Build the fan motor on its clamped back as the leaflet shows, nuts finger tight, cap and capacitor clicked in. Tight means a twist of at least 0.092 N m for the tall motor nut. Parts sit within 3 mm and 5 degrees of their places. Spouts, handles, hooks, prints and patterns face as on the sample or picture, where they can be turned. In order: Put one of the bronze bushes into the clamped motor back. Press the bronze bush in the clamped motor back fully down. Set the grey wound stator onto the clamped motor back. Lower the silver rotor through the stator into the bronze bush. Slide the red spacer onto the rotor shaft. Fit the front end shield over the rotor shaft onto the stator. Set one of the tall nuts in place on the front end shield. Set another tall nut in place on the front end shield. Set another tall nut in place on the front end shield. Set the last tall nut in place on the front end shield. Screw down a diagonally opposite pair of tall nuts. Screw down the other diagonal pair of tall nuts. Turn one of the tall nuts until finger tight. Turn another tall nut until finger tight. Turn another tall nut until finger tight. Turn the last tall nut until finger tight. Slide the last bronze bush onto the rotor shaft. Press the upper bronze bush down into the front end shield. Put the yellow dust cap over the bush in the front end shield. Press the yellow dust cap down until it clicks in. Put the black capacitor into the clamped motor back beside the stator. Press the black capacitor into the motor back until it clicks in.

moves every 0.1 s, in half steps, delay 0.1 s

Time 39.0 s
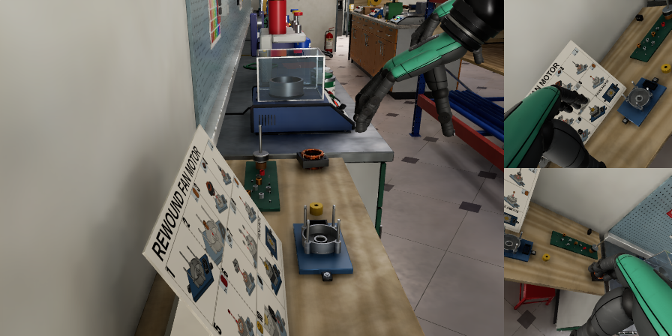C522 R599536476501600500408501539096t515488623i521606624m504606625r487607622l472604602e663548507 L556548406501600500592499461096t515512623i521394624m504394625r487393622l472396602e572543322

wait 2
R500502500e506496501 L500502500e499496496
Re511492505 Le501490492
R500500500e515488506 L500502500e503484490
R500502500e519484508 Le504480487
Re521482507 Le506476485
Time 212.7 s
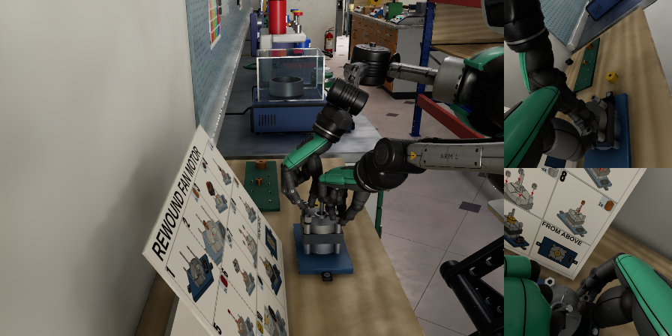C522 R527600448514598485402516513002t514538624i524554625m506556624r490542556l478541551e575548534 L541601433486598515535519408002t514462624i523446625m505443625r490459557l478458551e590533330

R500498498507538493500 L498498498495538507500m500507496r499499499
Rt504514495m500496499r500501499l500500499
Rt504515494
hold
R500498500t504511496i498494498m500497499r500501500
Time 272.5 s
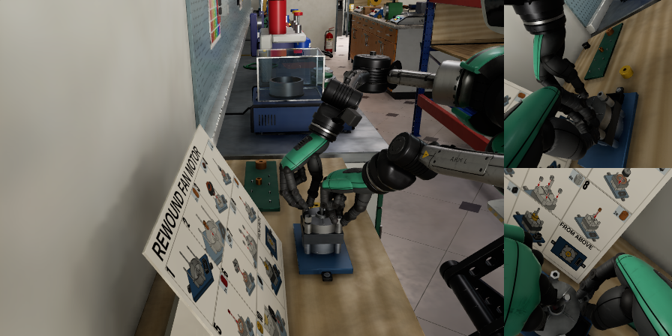C522 R526601448514598485401513491001t511538623i524550624m510558625r491541557l479541552e577554537 L541602432486598515555520419000t519459623i526444625m506447624r490460558l479460553e589538328

R502498502509554491500 L503498506491554509500t497477489r500498499l500499499e488528502
R502498502507548493500t514528487m494481490r500501499 L502496504493548507500
R502498502503528496500 L504496503497528504500e492532497
Re497492492 L505498505500510502500
hold
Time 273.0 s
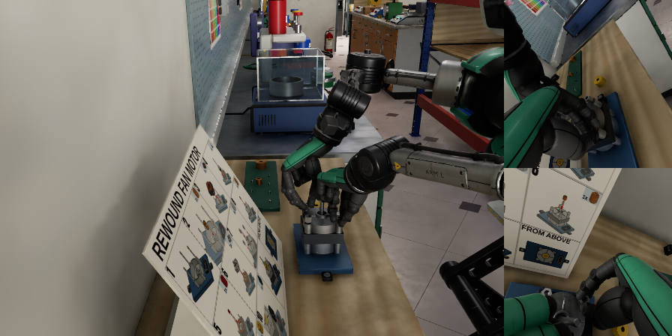C522 R526601448514598485408518534002t511538623i524550624m511559626r490542556l478542551e571552528 L540602432485598515516517403000t517459623i525444625m506446625r490458556l478458551e588542328

Rt514529486m495480489r500501500
Rt510519493i498495498m496486494 Lt498484493i497509496m500507496
R502496502t501505499i500498500m500497499r499500500 Lt500496499i499502499m500502499
R502496502498494498500t495499499i500499499m505504501r500499500 L504498503500496498500t500501500i500499500m500499500
R502498500496482501500t494499500i499499499m503505501 L504498503501484496500t501501500i500498500
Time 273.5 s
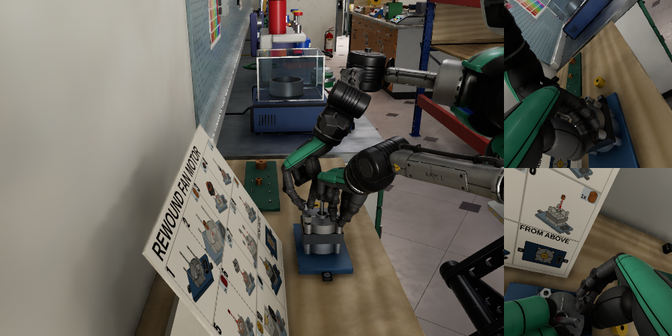C522 R527600448514598485408518534003t518537624i524554625m506556625r490543556l478542551e571551528 L540602432485598516515518403001t516461623i525445624m506445625r490458556l478458551e588543328

R502498500494470503500t496498499i499500499m502504500 L504498503503470496500t500501499i500497500m500498499
R502498500493456507500t498498500i499500499m502504500 L504500503505456493500t500501499i500497500m500498499e508484497
R500500502493446507500t500495499i500506499m501506499r500499502l500499501 L504500503507446491500t500504500i500494501m500494500r500501502l500501501e503512492
R500500502491442509500t502496500i500508499m499503499r500498503l501498505 L504500501509442491500t499506500i499494500m500493500r500503503l501503503
R500502502489434509500i500509500m497501500r500499506l500499504 L502502500511434489500t499507501i499497501m500493501r500502506l501502505
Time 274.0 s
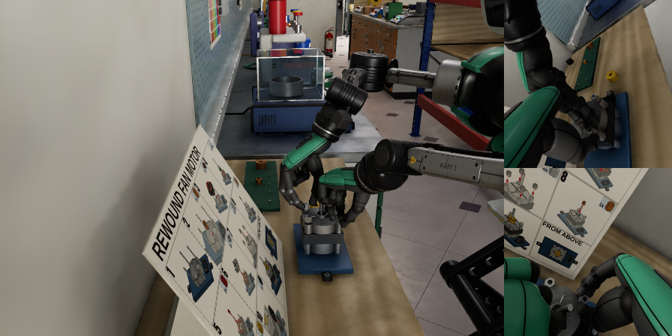C522 R527600448515598485402516508010t512534624i524556625m510562626r490542556l478542551e575553535 L541602433485598515539520410007t516464623i525441625m506442624r490458556l478458551e589541327

R500500502489424509500t502499501i499504501m497498500l501498504 L500500502511422489500t499503501i499499500m501495500r500501504
R501500504487416512500r500500503l500499504e529520535 L499498504513414488500m501497501r500500503l500500502
R499500504486410514500t501500501r500500502l501499504 L499498504515410488500i499500500m500501500r500500502l500500503
R498500502486408514500t501500500i500499500r500500502l500500503 L500500502514408486500m500502500r500500502e440492566
R498500500486406514500r500500502 L500500502512404484500r500500502l500500503
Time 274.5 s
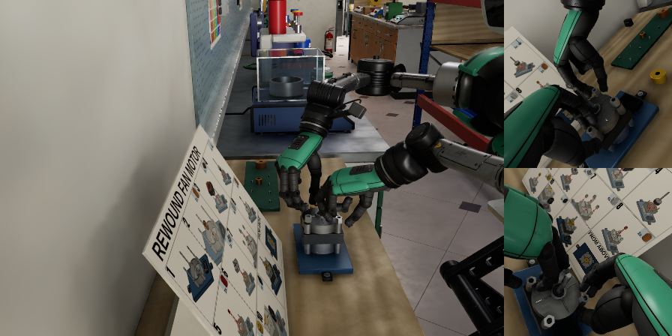C522 R527600449515598486418505443018t514531624i524564625m507564625r490540562l479539557e581558543 L541602433485598515589520458019t515470624i524437625m507434625r490460562l479461556e582545333

R498500500484404514500r500500502l500500501e480554470 L500498500512402484500r500500502
R498502500484398514500r500500502 L502500502514400484500m500501500r500500502e444500596
R498502500484394514500 L500500502514396484500e454494595
R498498498487416512500 L502498502510416487500r500500501e470486578
R502500498493458507500 L504500499503458492500
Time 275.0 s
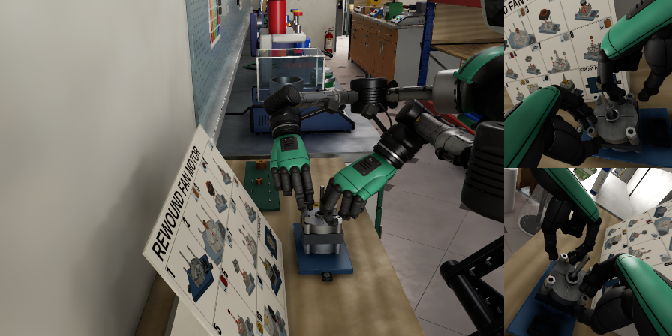C522 R526600449515598486504485401018t515531624i524563625m507563625r490540566l479539559e575569534 L540601434485598516584504555018t515470624i524437626m507436625r490460565l478461559e567543355

R502498500
hold
hold
L502500500500500500500
Rt500502500i500498500m500498500 L500500500t500497500i500503500m500503500
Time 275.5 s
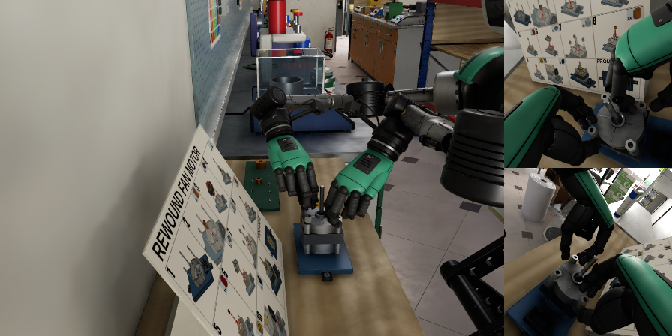C522 R526600449514598485523482404018t515531624i524563625m507563625r490540566l479539559e573570530 L541601434485598514572501569018t515470624i524437626m506437625r490460566l478461559e566542360

R500500500t500505500i500496500m500495500 L498500500t500495500i500505500m500505500
Lt500495500i500506500
R502502502t500504500i500496500m500495500 L498500502500502500500t500495500i500506500m500505500
R502502502502502500500t500504500i500496500m500495500 Lt500495500i500506500m500505500
R500500500t500504500i500496500m499500500 Lt500500499i500506500m499500500
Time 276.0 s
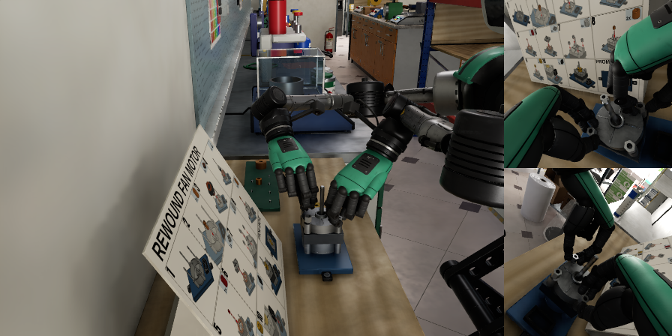C522 R526600449514598485523482404009t515535624i524559625m507559626r490540566l479539559e573570530 L540601434485598515573501569007t515465625i524443626m506442626r490460566l478461559e566542360

R500500500500502500500t500501500i500495500 L500500500500502500500t500498499i500502499m500501499
R500500502500508498500t500505498i499498499m499496498 L500500500498510502500t501487495i499505497m500506497r500499499l501500499
R500500500503522496500t501514495i499495498m500491497r500501498l500501498 L502500500497522504500t502478492i498508496m500511495r500500497l501500497
R500498500509556493500t502518493i498493496m500488495r500500497l501500497 L502500500491554509500t503478492i498509496e519486459
R502498500515590488500t502520492i498491496l501501497 L502500498486588514500t502480492r500500497
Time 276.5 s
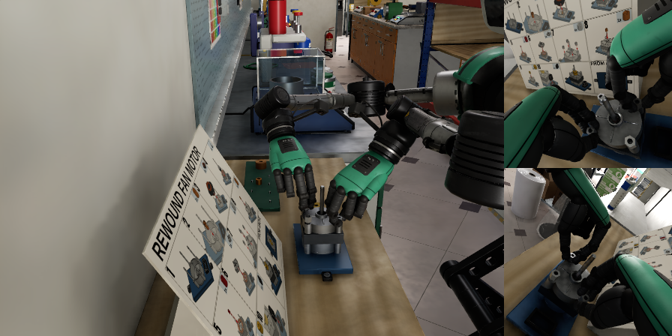C522 R526601449515598486509485402004t515538624i524556625m506557625r490541565l478539559e574570532 L541602434485598515581503559002t515462624i524446625m507443625r490460564l479461557e566542358

R502498500514602486500r500500497l501501497 L502498498484600516500t502479491m499511495r500500497l501500498e549492411
R502498500512600486500t503522491i497489496m499488494r500500497l501500498 L502500498486598514500t502475490i497511496m499512494l501499498
R502498500512596486500t505525489i497489496m499486493l500500498 L500500500486596514500t502474488i496513494m499513493r500500497l500499498e562504414
R500498500514596486500t505521492i498492497m499487494r500500497l500500498 L500498500486596516500t502474488i495515493m499513493r499500497l500500498
R498498500512592486500t507518493i499494498l500500498 L500498502488592514500l500500498
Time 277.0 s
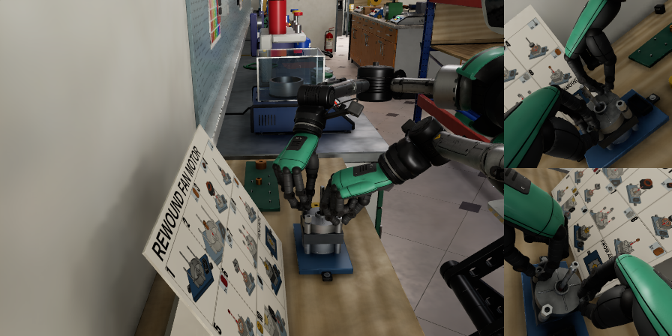C522 R527600448515598486428501431003t512539624i523554624m507559626r490540561l479540555e582562544 L541602433485598514594518472000t517460623i525445626m506445625r491460560l479460554e579541337

R498498500511586489500r500501497l500501498e487486490 L500500502487584512500r500499498l500500498e544490462
R498498502511578489500l500501498e471478465 L500500502489578511500
R498498502511572489500t508521492i498494497m498485493 L500498502491570511500e518468498
R498498502511562489500t509523490i498493497m497483492r499501498 L500498502491562509500m500509495r499499499l500499499
R501498504509556491500t510527488i498493497m497481491l500501499 L501498504491554509500
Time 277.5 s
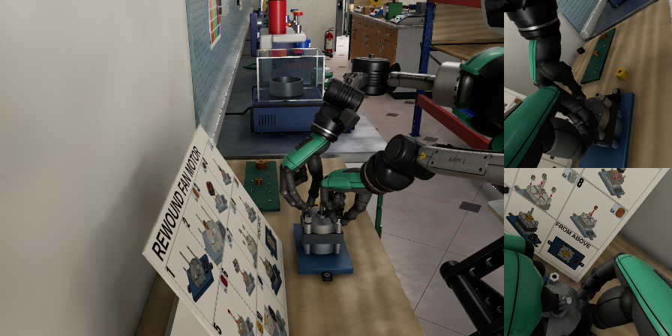C522 R527600448514598485401513491003t511538624i523553624m508560626r491541558l479541552e576556537 L541602432486598515554520419000t518459623i523443626m505447624r491459557l479460552e589538328

R501498504509554491500t511528487i498492497m498481490r499501499 L501498504491552511500t498482492i498515494m501505497r499499499e491532495
R501498504507548491500i498492496r500502499 L501496504493548509500t498481492i498516494m501505497r500499499l500499499
R497496504503528496500t507526488i497488495m503494497 L500498502497528504500t498477489i498517493m501505497
Lt498476488i496518492r500499499
L505500505t498475488m500501500
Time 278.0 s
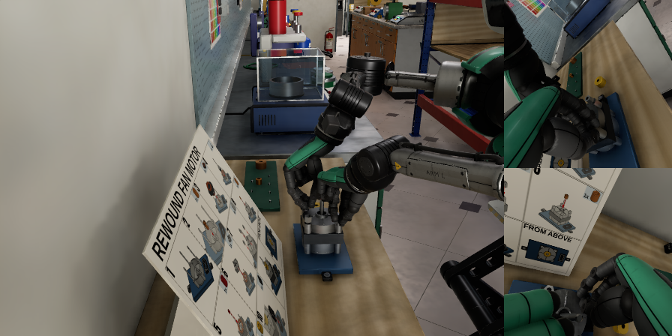C522 R527600447514598485408519534000t514542623i523554625m504545620r490543556l478542551e571554528 L540602432485598516515518403000t518459623i526443626m505451621r490458556l478458551e588542328

Rt502521490 Li494518492r500499500
Rt502517492i499493497 L505500505500502498500t498483493i497512495
Rt501508497i500498499m500504502r500498502l501499502 Lt500496499i500503499
Rt500493501i500507500m501513504r500499505l501499503 Lt500501500i501500500m500499500r500501500
Rt499484503i501512502m501518505r500497510l501498507 Lt500501500i501499500m500498500
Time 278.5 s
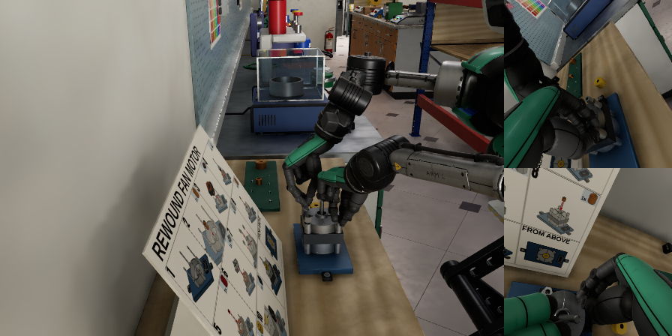C522 R527599448514598485408519534000t516547622i523551624m505545620r490542557l479541552e571553528 L540601432485598516515518403000t518460624i525442626m505452621r490457556l478458551e588542328

Rt498482503i501512502l501498506 Lt500501499i500498499m500496500
Rt498486503i501512503m501514505r500499505 Lt500501499i500497499m500495501
Ri500505501m501514506r500500502l500500502 Lt499505500i500494500m501489503r500501502l500501501
Rt500499500i500501500m501515507l500500501 Lt497507500i499496500m501485505r500501506l500501503
Rt500501500i500499500m501517507l500500501 Lt496507501m502483506r500500505l501502506
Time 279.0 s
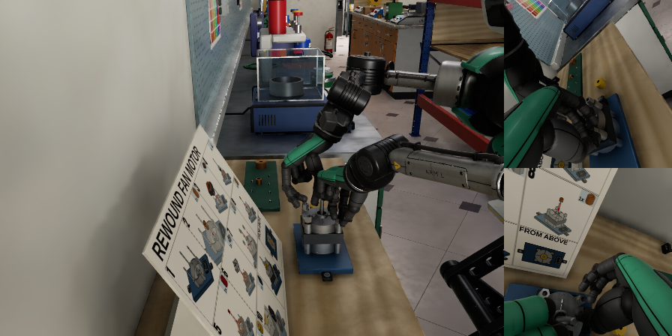C522 R527599448514598485408518534014t515530625i524565626m506554621r490540566l479539559e571553528 L540601433485598516515518403007t518465623i525438626m505447621r490459557l478459551e588542328

Ri500498500m501518508 Lt497503501m502485505r500501504l500501504
Rm500520508 Lm501496502r500500502
Rm500521508 Lm500503500r500500502l500500502
R498510500498494498500m500522508 L498500500500496500500m499505499r500500502
R498498500494482499500m500497499 L498494500504484499500r500500502
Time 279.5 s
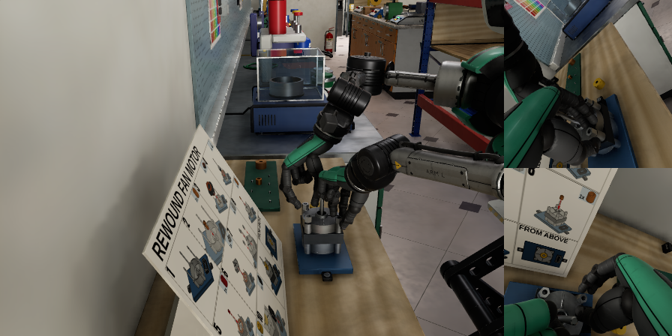C522 R527600448514598485408519534021t515531625i524563626m506571628r490540566l479539559e571553528 L541602433485598516515518403019t515469625i524437625m507434626r490459562l478460556e588542328

R502488500492472499500m500489497 L502490500508472501500r500500502l501500502
R502486502490468501500m500488497 L506488499510468501500r500500502
R502488502488468502500m500493498 L504488499510468499500
R500490502488468502500 L500490498512468497500l500501501
R500492502488468503500m500499499e520504530 L498492498511468495500
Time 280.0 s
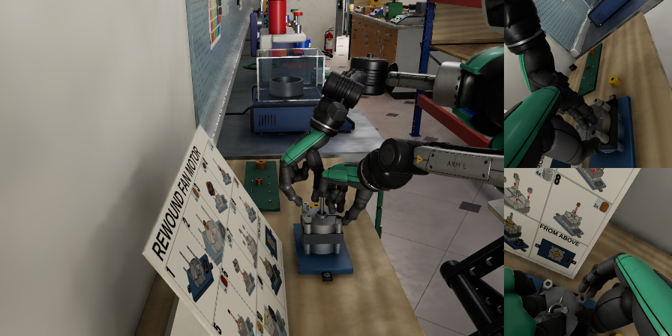C522 R527598448518597482403520510017t515531625i524563626m506564626r490540566l479539559e574555534 L541599433482597518536524410017t515469625i524437625m506437625r490459565l479460559e591539327

R507496505489468509500 L493494495513468490500
R511498509488470514500 L489496491512470486500
R516498512488470516500 L487498492512470482500
R518500512488470520500 L485500492512470480500
R519500510491470521500 L481500492509470479500
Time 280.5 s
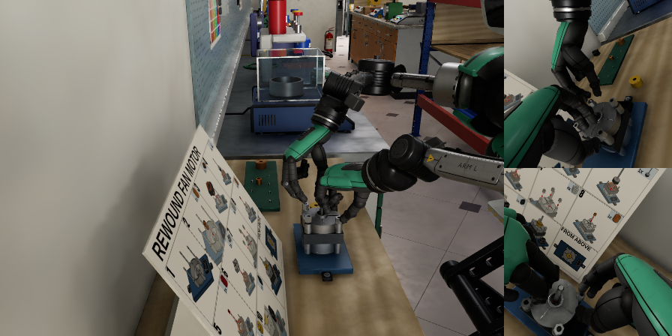C522 R529596450513596476403508477017t515531625i524563626m506563625r490540566l479539559e581558543 L539598431487596525565527429017t515469625i524437625m506437625r490459566l478461559e593542324

R521500507491470523500 L479498493507470477500
R523500505493472523500 L477498495505470475500
R525500505497472525500 L476498499503470475500e480482519
R524502501501470526500 L476498501499472474500
R524500497503470526500 L476498503497472474500
